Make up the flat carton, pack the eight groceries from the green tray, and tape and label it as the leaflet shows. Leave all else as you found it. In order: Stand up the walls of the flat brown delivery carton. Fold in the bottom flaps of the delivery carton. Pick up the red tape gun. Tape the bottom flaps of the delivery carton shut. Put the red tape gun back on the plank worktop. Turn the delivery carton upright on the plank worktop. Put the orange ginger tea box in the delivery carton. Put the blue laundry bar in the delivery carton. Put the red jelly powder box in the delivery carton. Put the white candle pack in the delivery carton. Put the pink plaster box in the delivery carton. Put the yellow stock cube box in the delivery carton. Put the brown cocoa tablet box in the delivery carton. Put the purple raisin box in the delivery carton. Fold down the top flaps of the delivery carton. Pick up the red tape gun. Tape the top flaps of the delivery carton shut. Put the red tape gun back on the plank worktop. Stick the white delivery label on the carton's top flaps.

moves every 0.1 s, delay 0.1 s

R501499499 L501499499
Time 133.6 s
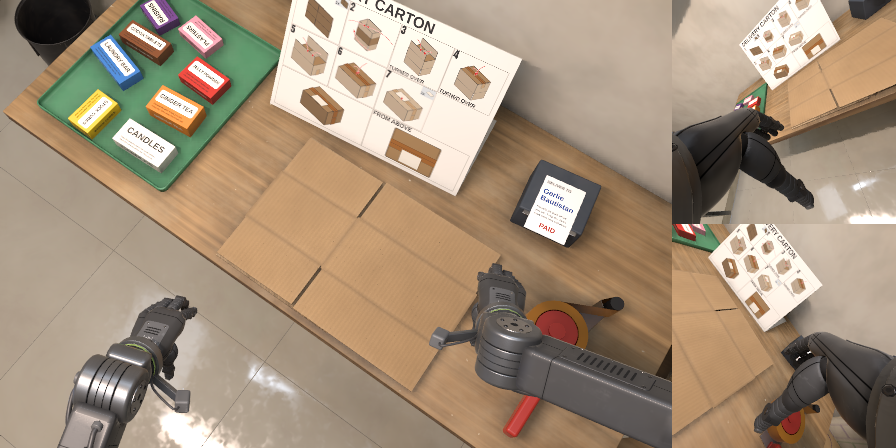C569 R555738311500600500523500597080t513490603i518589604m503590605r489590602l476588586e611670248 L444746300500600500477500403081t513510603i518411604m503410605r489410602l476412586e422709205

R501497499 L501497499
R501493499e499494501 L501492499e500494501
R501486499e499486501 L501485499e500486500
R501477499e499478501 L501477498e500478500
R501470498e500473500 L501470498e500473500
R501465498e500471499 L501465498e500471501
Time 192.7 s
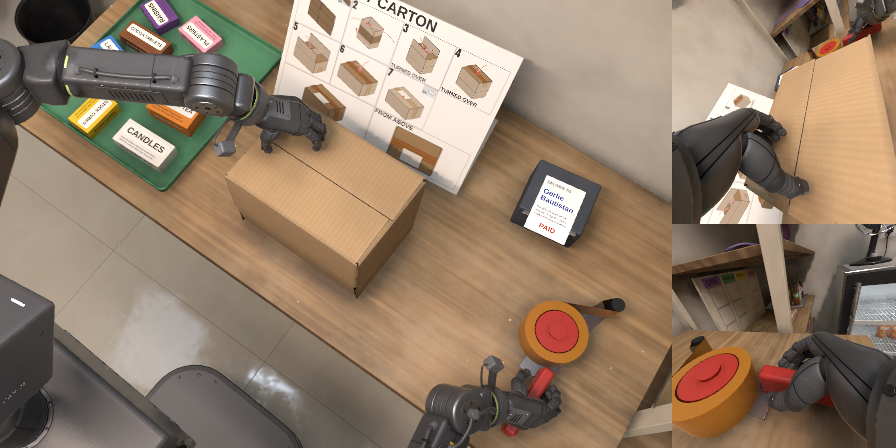C569 R588786290546566559579500439034t512515605i518562605m503562605r490562602l477569592e509751216 L485739378501600500401501490064t513499604i518422605m503422605r489422602l476421590e386694379

Rt500505500i500496500m500494500r500495500 Lm500503502
Rt500505500i500496500m500494500r500495500
Rt500505500i500496501m500499500r500495500
Rt500505500i500496500r500499500
Rt500505500i500497500
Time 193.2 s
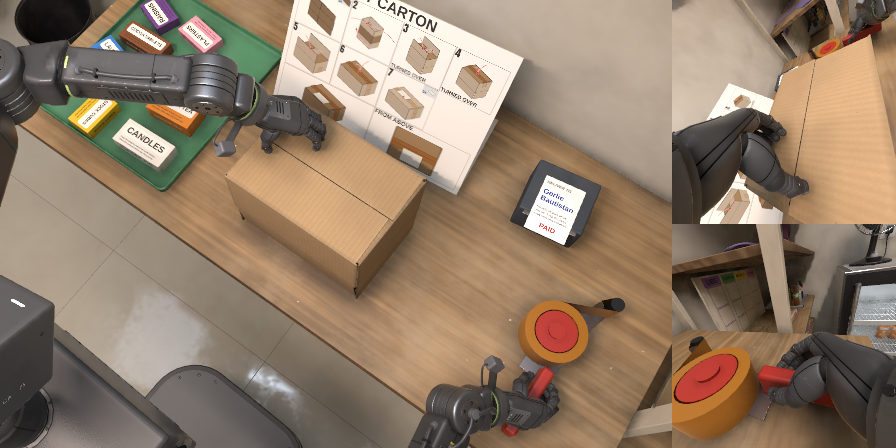C569 R588786290546566559579500439023t512521605i518557606m503557606r490556603l477570592e509751216 L485739378502600500401502490064t513499604i518422605m503422605r489422602l476421590e386694379

Rt500505500i500500499r500501499
Rt500505500
Rt501506498i500495499m500497499r500498499l500499500
Rt502516494i499488497m500494498
Rt503525489i499482495m501491497r500496499l500498500
Rt503527487i499482494m501491496l500498500 Lm501503501
R500499500t503527488r500496499l500498500
R500491500m500491497l500498500
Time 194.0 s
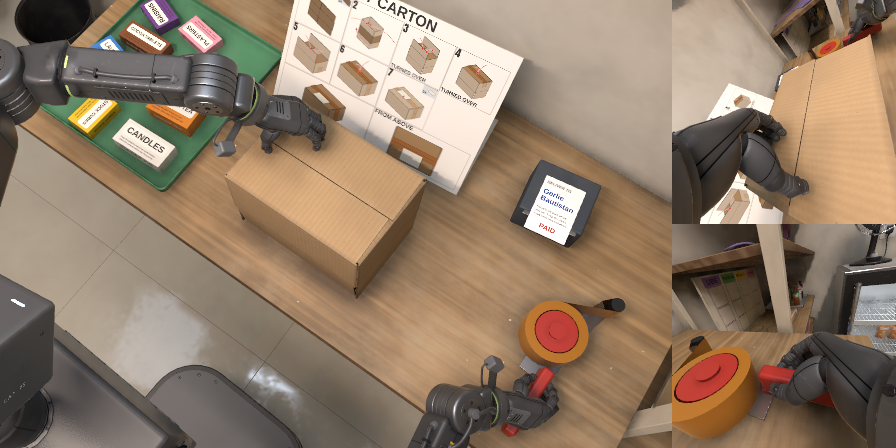C569 R588786290546566559579500439016t513527604i517556605m504556605r489557602l477568592e509751216 L485739378502600500401502490064t513499604i518422605m503422605r489422602l476421590e386695379

R500481500t503526488
R500472500l500498500 Lm500503501
R500467502500498498500
R502465508497491492500 Lt502495500
R504465516492484484500e514486492
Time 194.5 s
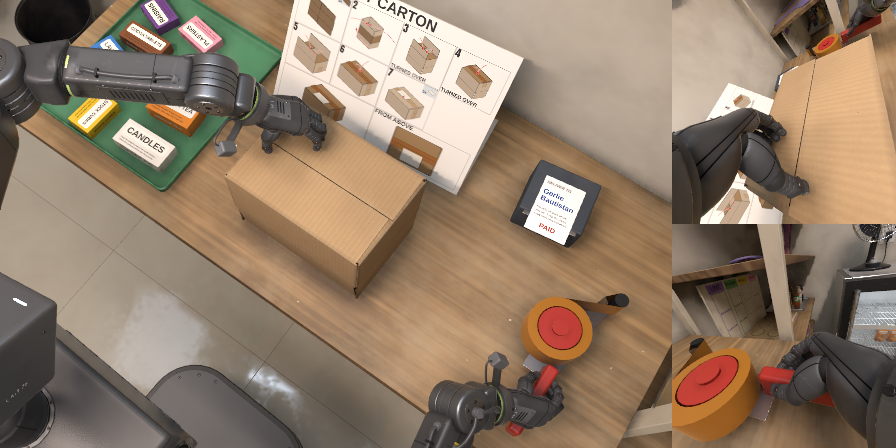C569 R589778290546566559580499439016t511526604i517555605m503556605r489556602l476565592e510750215 L485739378501600500401501490065t513499604i518422605m504422605r489422602l476421590e386694379

R504466524489477478500e517484492 Lt502495501
R502468529488473476500e518482493
R498470532487471477500t505528487r501496499l500499500e519481494
R495471534487470478500e520480496 Lm500502502
R492472536487469479500e521478498 Lt502494501
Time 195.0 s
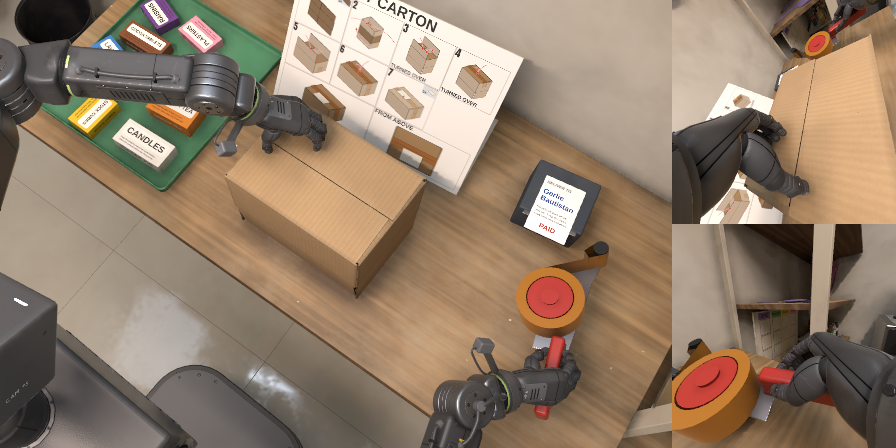C569 R590766300544564563590467470016t511526604i517554605m503555605r489556602l476565592e516743212 L485739378501600500401501490065t513499605i518422605m503423605r489422602l476421590e386694379

R491473538488468480500e522476500
R490473537488467480500e523474502
R489473536488467481500t507529487i500485495e524472503 Lt502495500
R489471533488467480500e524470504 Lt501498500i500501500m500502501
R490469530488468480500 Lt501494500i500504500m500502500
